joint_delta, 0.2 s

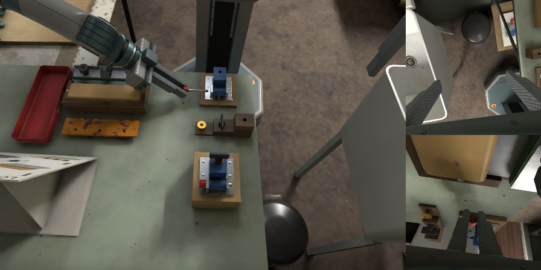R joints 88 58 -100 126 109 -42 141, 463 -107 837, -5 71 -70, -100 -7 0, 16. L joints 134 48 -114 94 -61 98 -138, 572 336 1096, 0 0 -100, 0 -100 0, 128. Torso joints 574. Base. Camera 938 -27 1451, -48 -1 -88, -9 100 4

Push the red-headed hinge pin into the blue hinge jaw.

R498498498503491508508484 B500500500
